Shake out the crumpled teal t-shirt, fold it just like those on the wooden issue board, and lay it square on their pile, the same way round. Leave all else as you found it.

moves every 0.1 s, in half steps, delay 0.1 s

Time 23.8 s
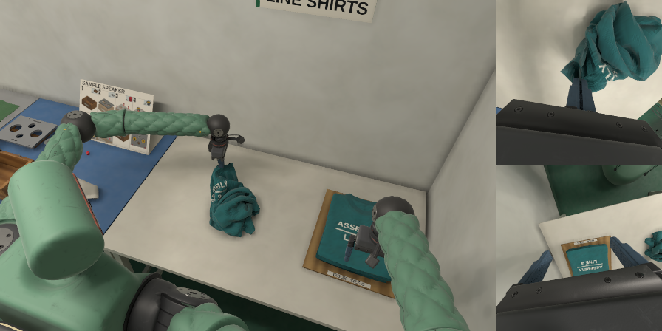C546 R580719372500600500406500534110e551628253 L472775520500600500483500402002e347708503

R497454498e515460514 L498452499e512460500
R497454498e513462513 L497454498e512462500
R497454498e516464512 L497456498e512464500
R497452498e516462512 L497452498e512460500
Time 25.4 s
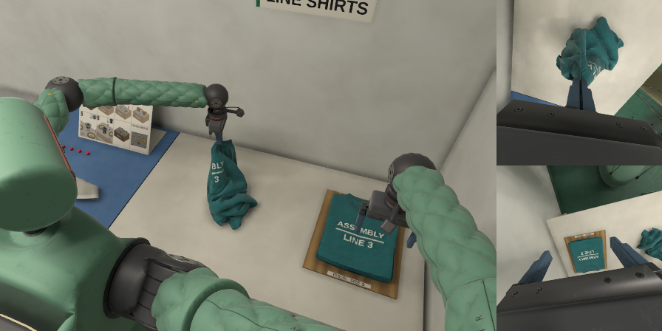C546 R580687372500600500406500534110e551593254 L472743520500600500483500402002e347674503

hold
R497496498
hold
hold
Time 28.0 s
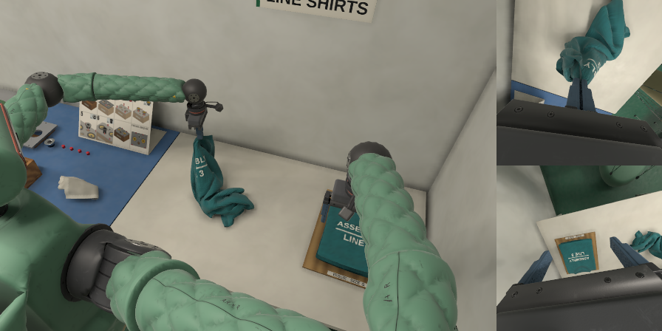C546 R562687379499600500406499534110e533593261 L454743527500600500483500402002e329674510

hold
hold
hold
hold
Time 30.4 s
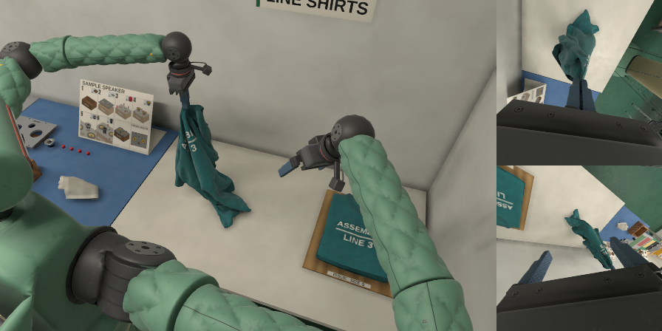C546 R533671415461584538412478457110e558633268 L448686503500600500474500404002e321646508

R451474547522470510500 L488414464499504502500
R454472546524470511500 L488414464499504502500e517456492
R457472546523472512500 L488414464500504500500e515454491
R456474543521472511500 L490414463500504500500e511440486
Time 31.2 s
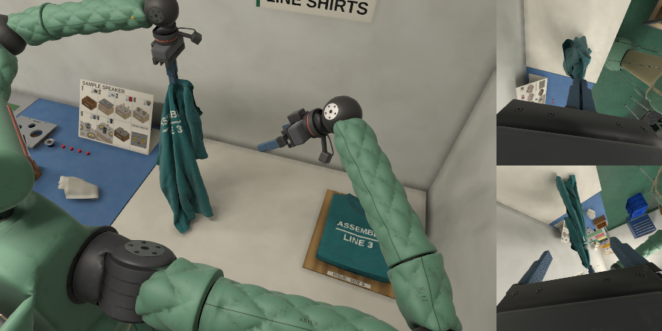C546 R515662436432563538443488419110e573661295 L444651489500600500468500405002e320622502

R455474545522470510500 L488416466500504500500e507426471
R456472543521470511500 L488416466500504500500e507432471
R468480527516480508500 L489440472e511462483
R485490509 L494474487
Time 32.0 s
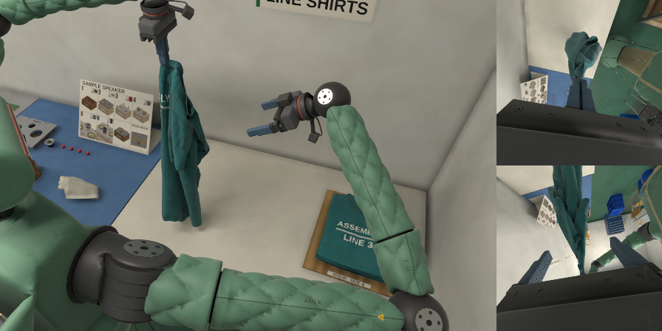C546 R505656447419550531465500406110e578678317 L442632481500600501465500406002e320606496

R496496500
R494496498 L494498498
hold
R493496496
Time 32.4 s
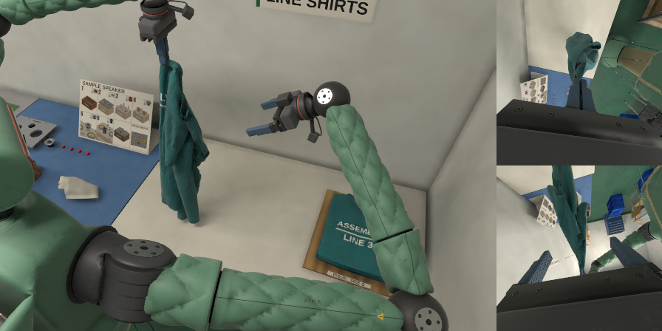C546 R505656447419550531465500406110e578679318 L442632481500600500465500406002e320606496

hold
hold
hold
hold
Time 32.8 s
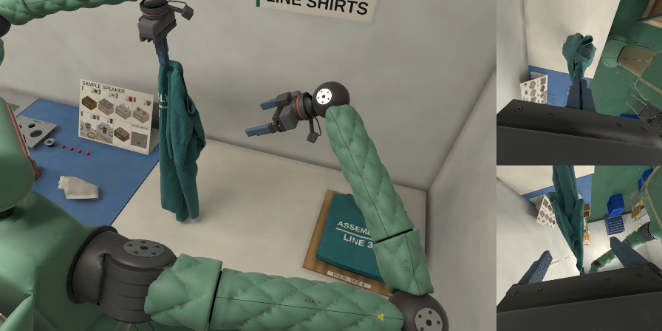C546 R505656446419550531465500406110e578678317 L442632481500600501465500406002e319606496

hold
hold
hold
R497496498
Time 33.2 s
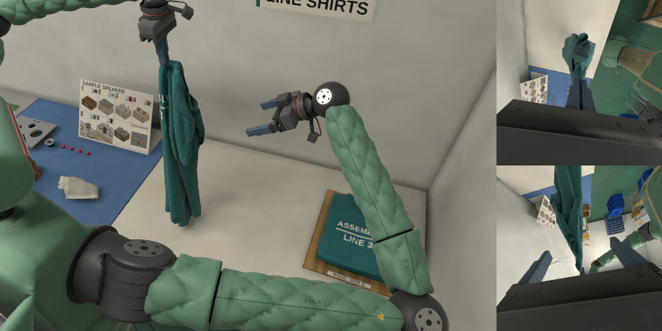C546 R505656447419550531465500406110e578678317 L442632481500600500465500406002e319606496

hold
hold
hold
hold
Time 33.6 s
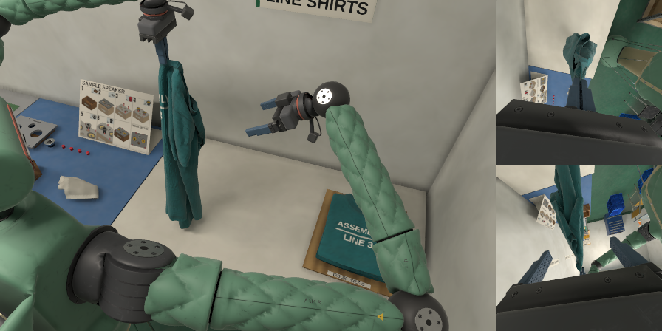C546 R505656447419550531465500406110e578678318 L442632481500600501465500406002e319606496

hold
hold
hold
hold
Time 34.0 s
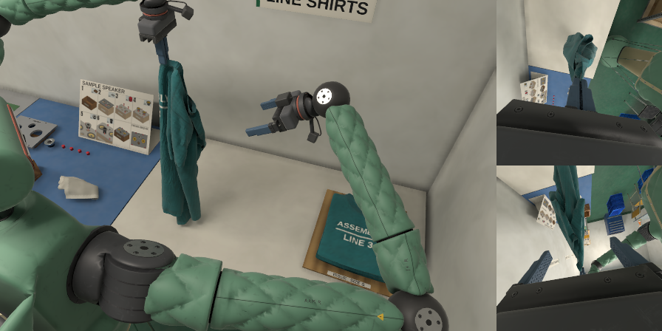C546 R505656447419550531465500406110e578678318 L442632481500600500465500406002e319606496

hold
hold
hold
hold
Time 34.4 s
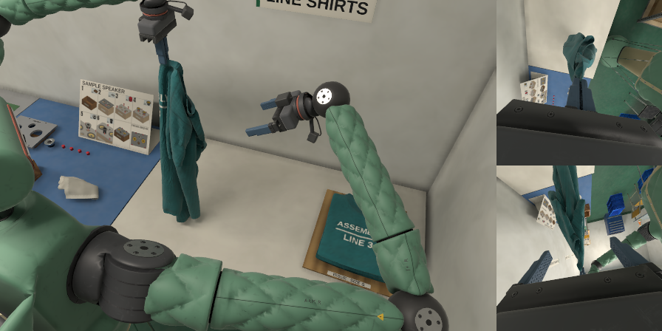C546 R505656447419550531465500406110e578678318 L442632481500600501465500406002e319606496

hold
hold
hold
hold
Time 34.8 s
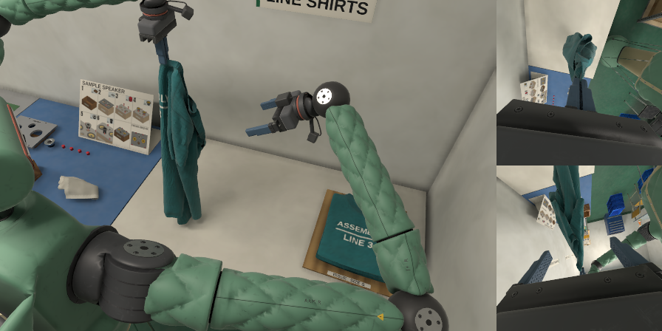C546 R505656447419550531465500406110e578678318 L442632481500600500465500406002e319606496

hold
hold
hold
hold
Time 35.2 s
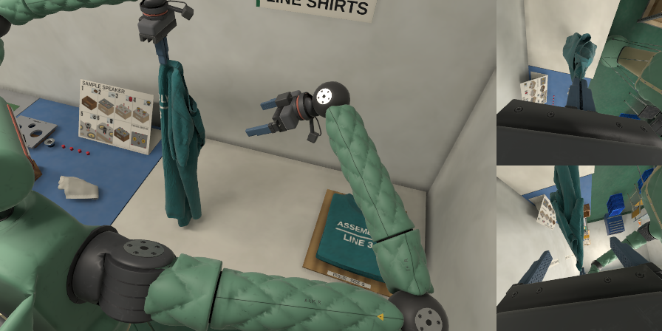C546 R505656447419550531465500406110e578678318 L442632481500600500465500406002e319606496

hold
hold
hold
hold
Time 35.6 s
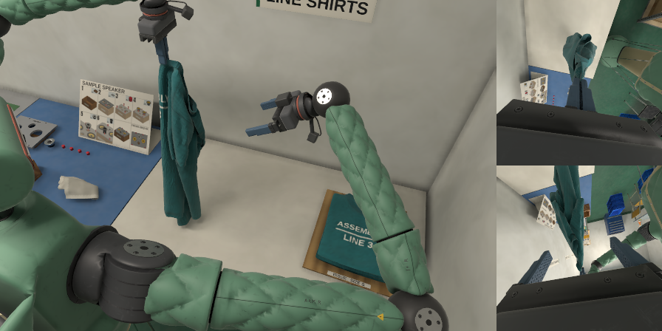C546 R505656447419550531465500406110e578678318 L442632481500600500465500406002e319606496

hold
hold
hold
hold
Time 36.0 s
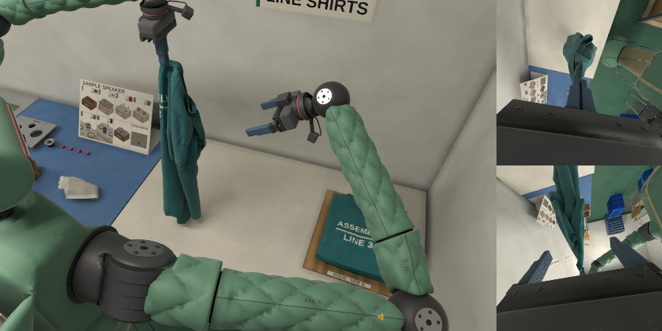C546 R505656447419550531465500406110e578678318 L442632481500600501465500406002e319606496

hold
R489502502501500503497 L497496498498488499500
R480506509501500503494 L497496498498476499500
R476508511502500504500 L496496500500472500500
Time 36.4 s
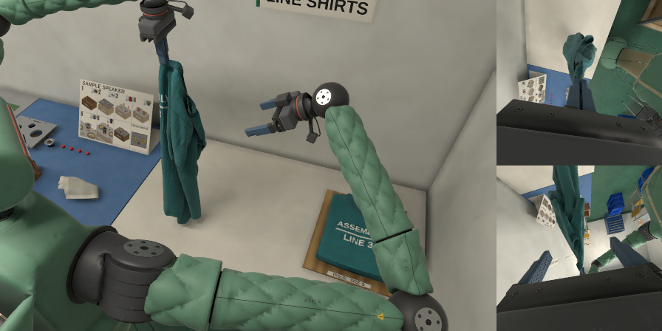C546 R504656447418549531465500406110e578679318 L442632481500600500470500404002e319606496

R474506512502500504494 L496496500500470500500
R475506510502500504500 L497496498500470500500
R476506511502500504497 L495494497500470500500
R477508509502500504500 L495496497500470500500
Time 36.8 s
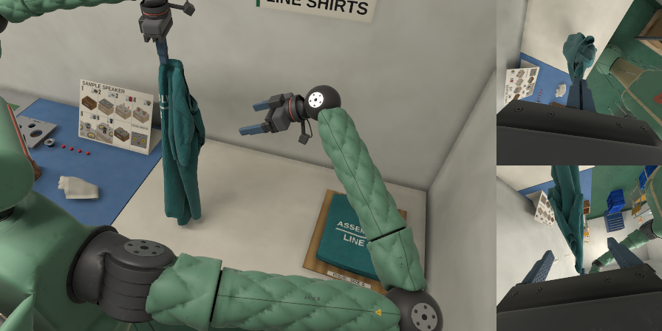C546 R499658450417546531465500406098e578682321 L442632481500600500492500400002e319604495

R477508509502500504497 L497496498501472498500e508488495
R476508511502500504500 L497496498501472498500
R475508510502500504497 L495494497500470500500
R475508510500500504500 L495498497500470500500
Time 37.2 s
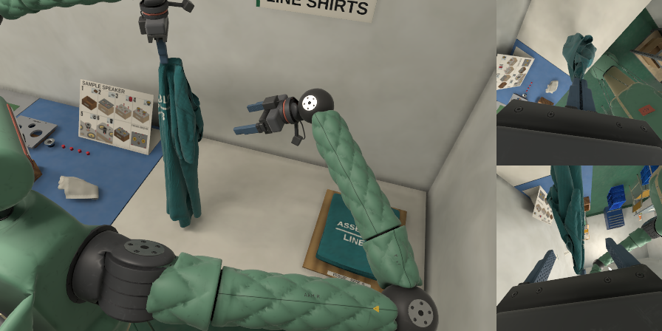C546 R495661453416543532465500406092e577684324 L442632481500600500512500401002e318600493

R476508511500500504497 L497496498500470500500
R476508511502500504500 L497496498500470500500
R476508511502500504496 L497496498500470500500
R476506511502500504500 L497496498500472500500
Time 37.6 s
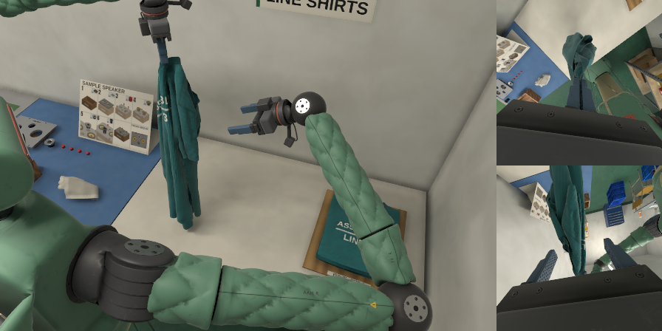C546 R491663455414540532465500406085e577688327 L442632481500600500534500406002e317598492

R476506511502500504497 L497496498500470500500
R477508509502500504500 L497496498500470500500
R476508511501500503497 L495496497501470498500e509488494
R475508510501500503500 L495496497501470498500
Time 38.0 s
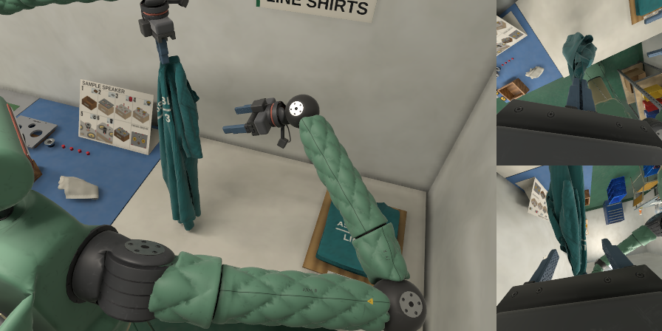C546 R487665458413537532465500406079e577691331 L442632481500600499553500415002e317595490

R475508510502500504497 L497494498500472500500
R477508509502500504500 L496496500500472500500
R479508510501500506497 L497496498500470500500
R476508511 L497496498500470500500
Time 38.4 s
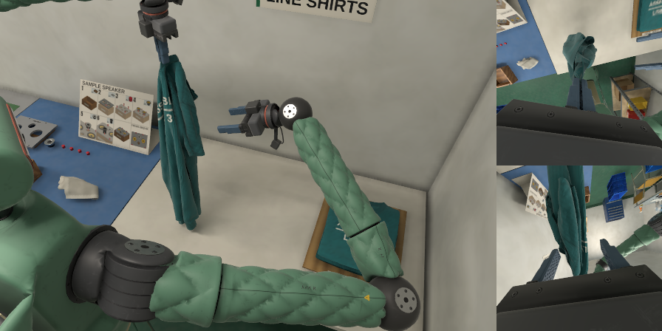C546 R483668460412535533465500406073e576695334 L442632481500600500570500428002e316592488

R475508510502500504497 L497496498500470500500
R475506510502500504500 L497496498500470500500
R477506509502500504500 L495496497500472500500
R484504506 L495496497501482498500e509494496
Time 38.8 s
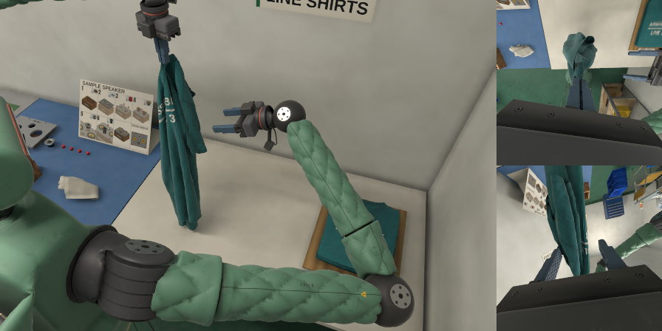C546 R478670463411532533465500406070e575699338 L442632481500600499584500445002e316590486

hold
hold
hold
hold
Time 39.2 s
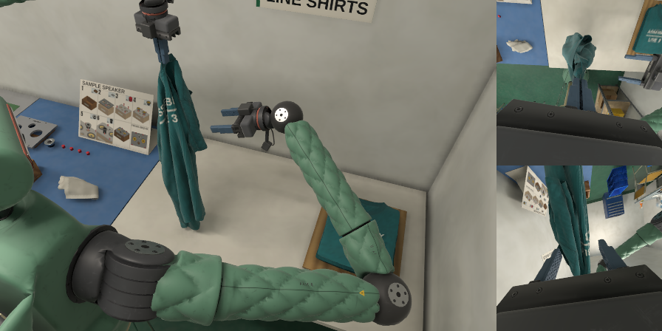C546 R477670464411531533465500406070e574700339 L442632481500600500586500449002e315588485

hold
hold
hold
hold
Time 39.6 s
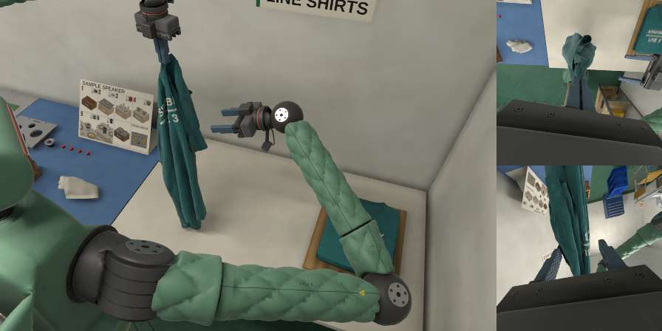C546 R477670464411531533465500406070e574700339 L442632481500600500586500449002e315588485

hold
L497496498
hold
hold
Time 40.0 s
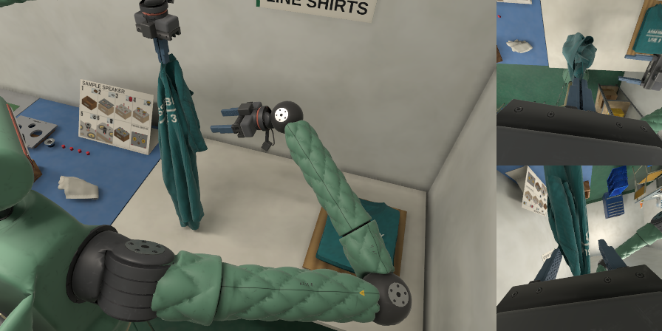C546 R477670464411531533465500406070e574700339 L442632481500600500586500449002e315588485

hold
hold
hold
hold
hold
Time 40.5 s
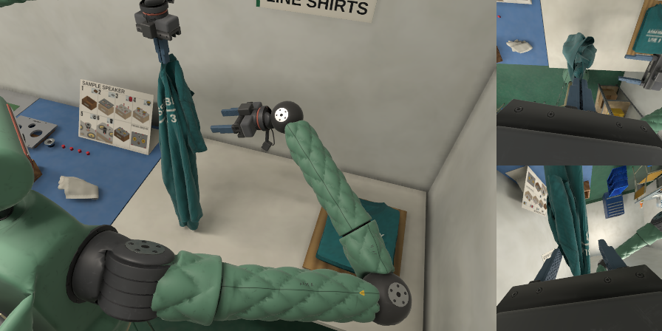C546 R477670464411531533465500406070e574700339 L442632481500600500586500449002e315588485

hold
hold
hold
hold
